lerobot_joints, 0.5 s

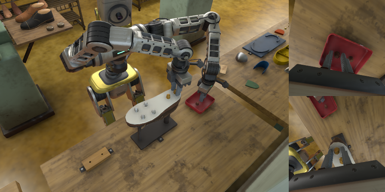R joints 136 -10 -121 78 146 -73 162, 388 93 223, 0 0 -100, 99 -12 0, 26. L joints 107 70 -123 115 -92 72 63, 378 324 26, 0 0 -100, 34 -94 0, 26. Torso joints 407. Base. Camera 820 -358 862, -56 37 -74, 55 83 1
{"right_j1.pos": 135.8, "right_j2.pos": -9.7, "right_j3.pos": -120.7, "right_j4.pos": 77.6, "right_j5.pos": 145.9, "right_j6.pos": -72.8, "right_j7.pos": 161.7, "right_grip.pos": 23, "left_j1.pos": 107.1, "left_j2.pos": 70.1, "left_j3.pos": -123.4, "left_j4.pos": 114.8, "left_j5.pos": -92.2, "left_j6.pos": 71.8, "left_j7.pos": 63.2, "left_grip.pos": 24, "t1.pos": 407.1, "forward.pos": 0.0, "left.pos": 0.0, "turn_left.pos": 0.0}

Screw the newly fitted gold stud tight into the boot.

{"right_j1.pos": 129.9, "right_j2.pos": -6.5, "right_j3.pos": -112.7, "right_j4.pos": 77.7, "right_j5.pos": 136.0, "right_j6.pos": -77.0, "right_j7.pos": 125.4, "right_grip.pos": 23, "left_j1.pos": 108.9, "left_j2.pos": 70.9, "left_j3.pos": -122.2, "left_j4.pos": 115.5, "left_j5.pos": -90.8, "left_j6.pos": 74.4, "left_j7.pos": 62.9, "left_grip.pos": 24, "t1.pos": 407.0, "forward.pos": 0.0, "left.pos": 0.0, "turn_left.pos": 0.0}
